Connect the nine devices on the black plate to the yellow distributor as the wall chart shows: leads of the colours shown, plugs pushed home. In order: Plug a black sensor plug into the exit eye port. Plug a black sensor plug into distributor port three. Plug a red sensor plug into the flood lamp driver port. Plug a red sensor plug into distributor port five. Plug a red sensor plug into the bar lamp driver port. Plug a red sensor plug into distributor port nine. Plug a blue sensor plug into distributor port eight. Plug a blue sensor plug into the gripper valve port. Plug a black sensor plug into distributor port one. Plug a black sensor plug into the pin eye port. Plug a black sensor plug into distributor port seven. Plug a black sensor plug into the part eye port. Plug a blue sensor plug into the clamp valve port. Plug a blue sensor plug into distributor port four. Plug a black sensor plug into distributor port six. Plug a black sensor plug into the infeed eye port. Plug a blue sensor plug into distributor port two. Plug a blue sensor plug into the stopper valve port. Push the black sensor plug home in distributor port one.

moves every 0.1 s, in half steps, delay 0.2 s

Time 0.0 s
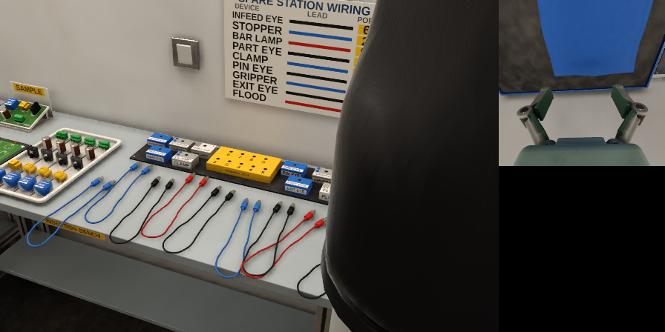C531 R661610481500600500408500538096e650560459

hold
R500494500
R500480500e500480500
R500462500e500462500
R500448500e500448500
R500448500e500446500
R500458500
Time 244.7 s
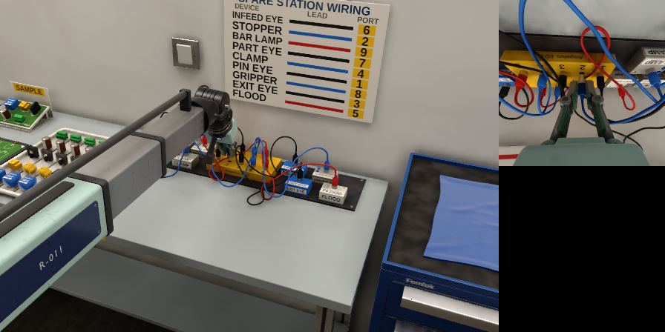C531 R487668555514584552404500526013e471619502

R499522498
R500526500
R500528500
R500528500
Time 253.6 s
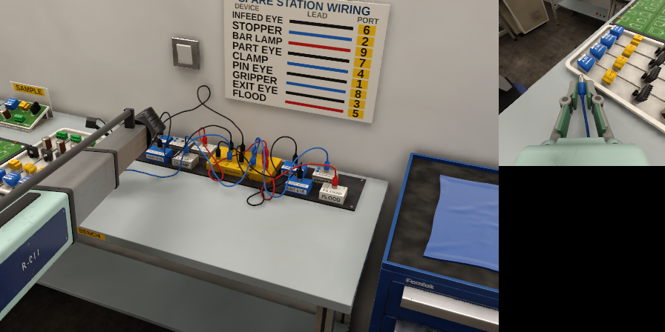C531 R390668528420554473468500595013e433633519

R560390560520506434500
R582424584521506428500
R598454601520506426500
R609478611522508425500
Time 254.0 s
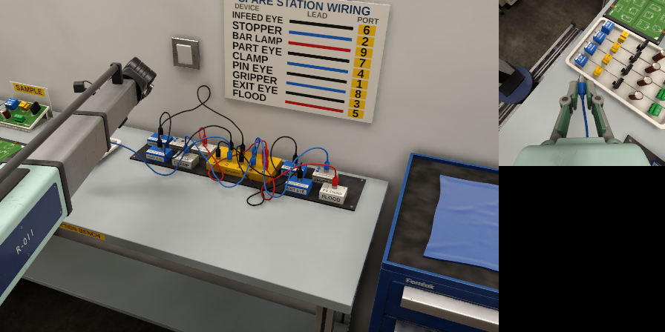C531 R398649536442579482471501596013e429605521

R613490615522508425500
R614494617521508424500
R614496617521506424500
R614496617521506424500
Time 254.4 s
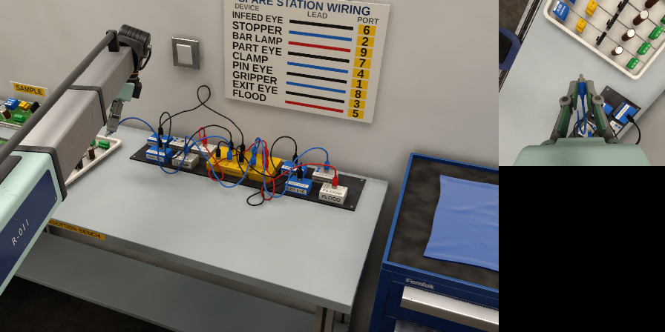C531 R416646553477597494476501597013e427593532

R614498617521506424500
R613508615521508424500
R611524610519506425500
R593554595516506436500
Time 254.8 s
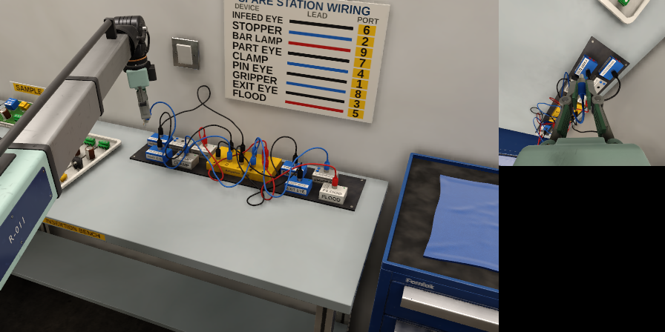C531 R434646572518598504480500598013e422592544

R571584572513504449500
R544598546507502468500
R523594524
R510572510
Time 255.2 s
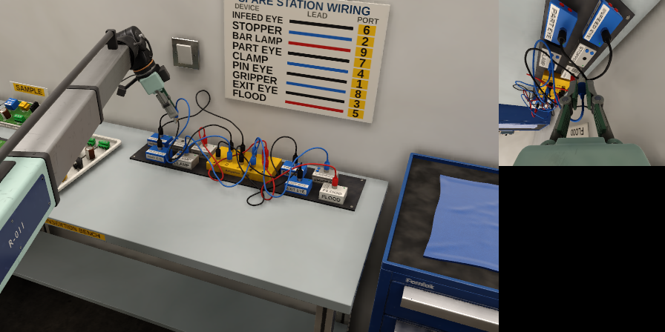C531 R447656584547588510483498598013e419606554

R504550502
hold
R500514500
hold
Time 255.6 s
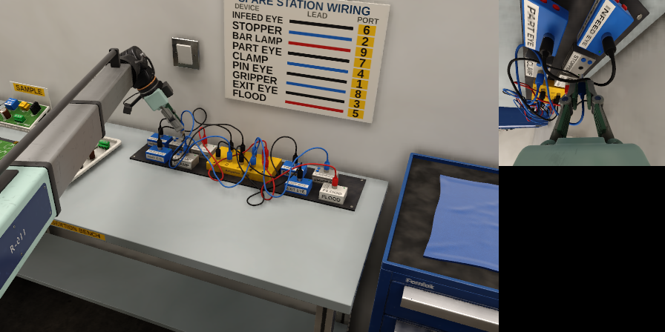C531 R448665586549586511482498598013e419615555

hold
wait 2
R500506500
R502514499
R502520499
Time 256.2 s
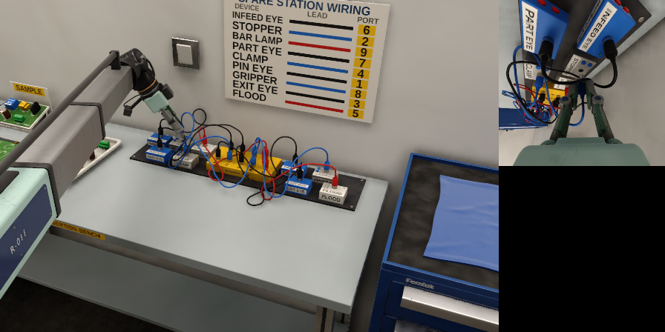C531 R448666586549586511482498598013e419616555

R501522502
R501522502
R500524500
R500526500
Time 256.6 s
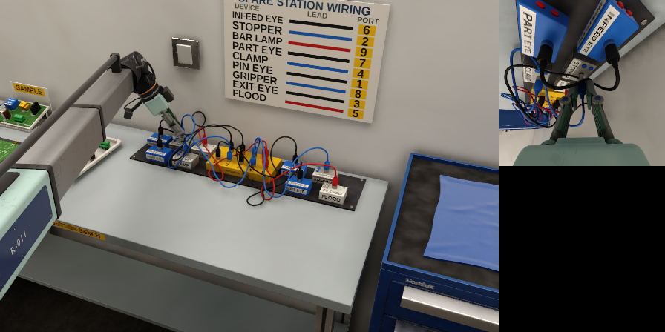C531 R448669586549586511482498598013e419619555

R500530500
R500530500
R500530500
R501528502
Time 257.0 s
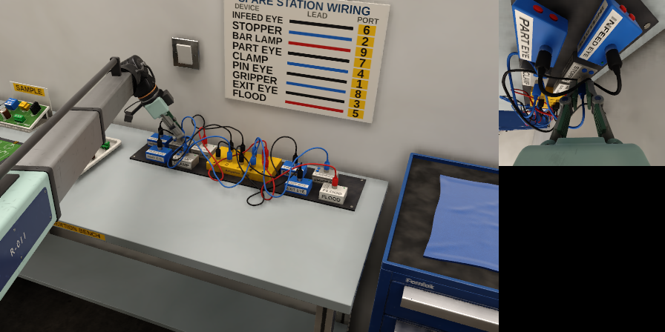C531 R448670585550586511482498598013e419621554

R501526502
R501518502
R501510502
R501506502
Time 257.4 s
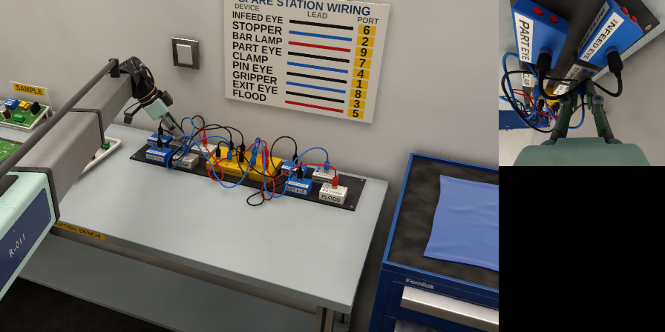C531 R448671585551585511482498598013e418621554

R501502502
hold
hold
R501508502
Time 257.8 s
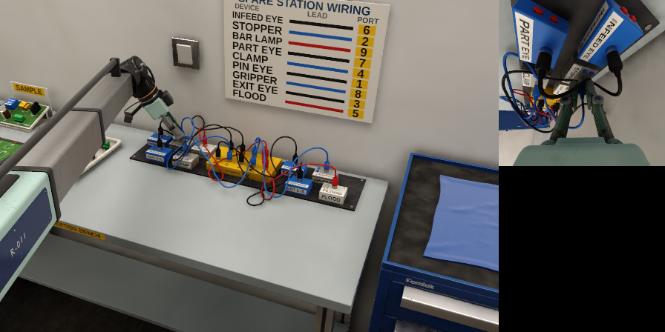C531 R448671585550586511482498598013e419620555

R501514502
R501516502
hold
hold
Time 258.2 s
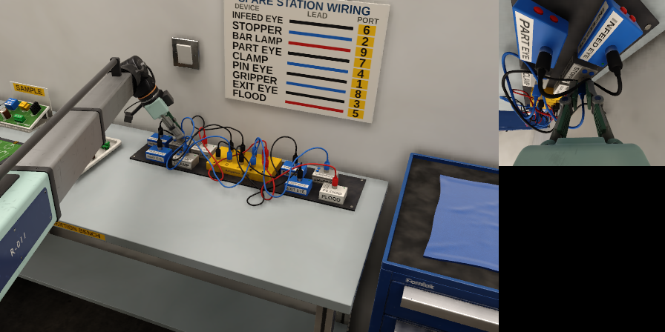C531 R448671585550586511482498598013e419621555

R502518503
R505522504
R505526504
R505530504
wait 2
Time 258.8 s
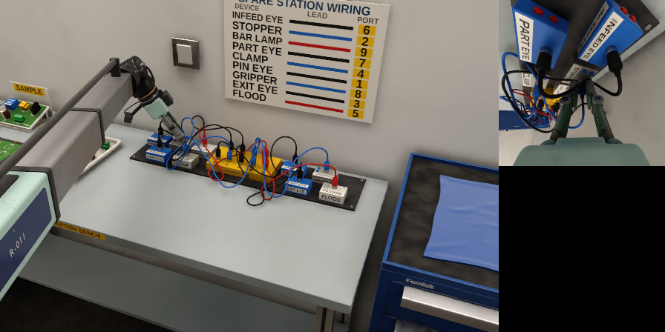C531 R448671585550586511482498598013e418621555

R503522505
R505516504
R505514504
hold
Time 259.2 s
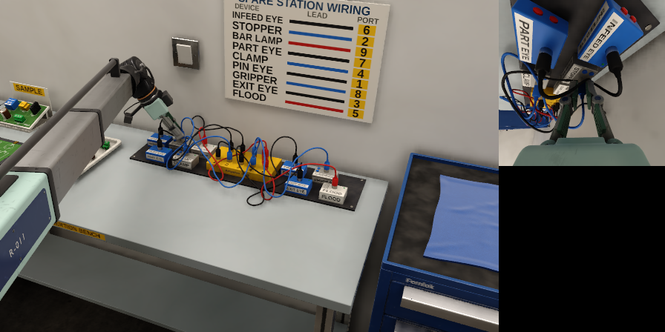C531 R448671585551586511482498598013e418621555

hold
R505508504
R502502503
R502492503
R501478502
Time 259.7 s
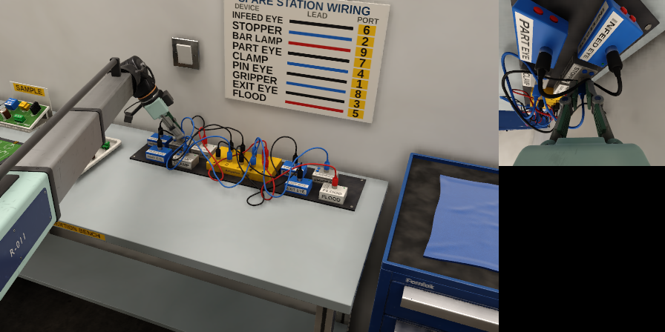C531 R448671585550586510482498598013e419620555

R501460502
R500440500502498499500
R502424499502488499500
R502416496500474500500
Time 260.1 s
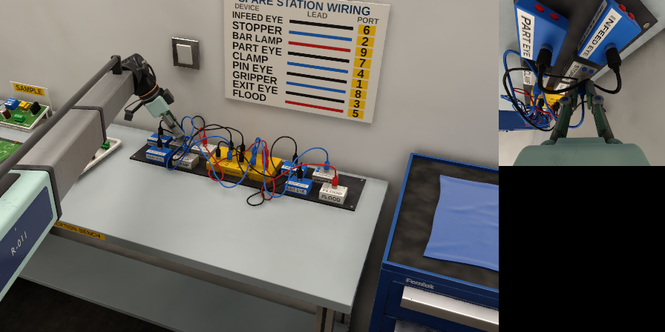C531 R448667586549587510482498598013e419616555

R504422495500444500500
R504438495500416500500
R506456494499396498500
R505462493499386498500
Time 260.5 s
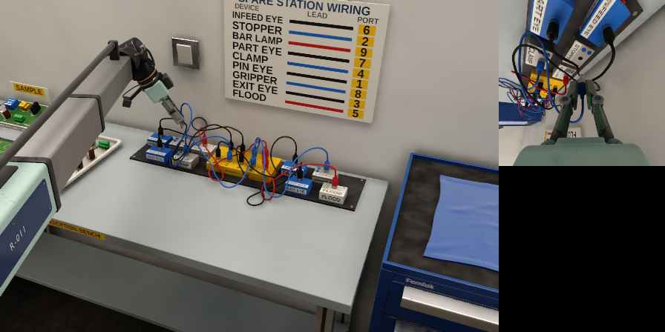C531 R448655585546587519465498594013e422605548

R507464492499388498500
R506468490500394500500
R506472490500408500500
R507476489500426500500
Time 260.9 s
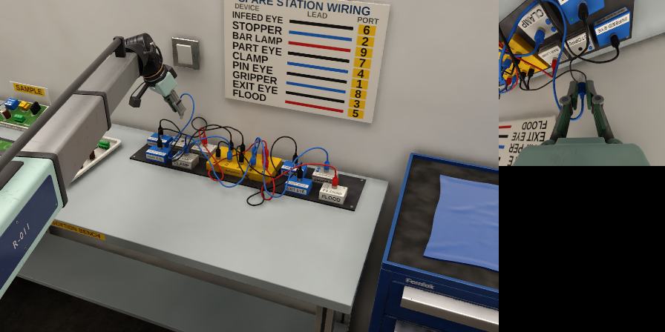C531 R449649584528587541418499557013e433600535

R507480489502452499500
R508484491500474500500
R505490493
R504494495500496500500
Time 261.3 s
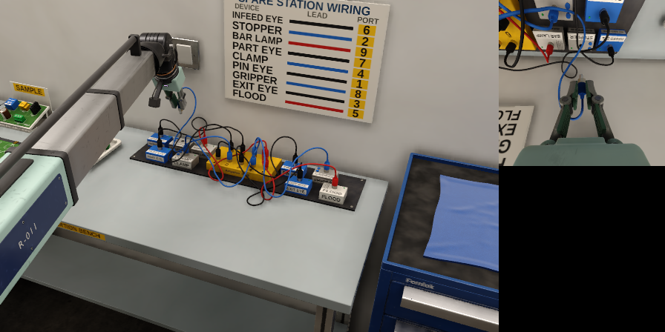C531 R450645582510587549402499522013e441597530

hold
hold
R500500500
hold
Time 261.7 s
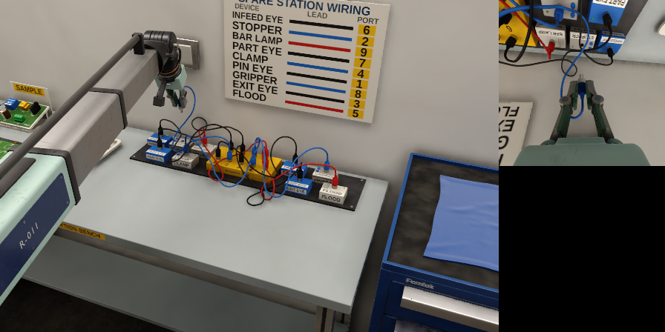C531 R451644582509587549402499519013e442596529

hold
R500506509500504500500
R501514518500510500500
R505528529500514500500
R509540536500516500500
R512552533500516500500
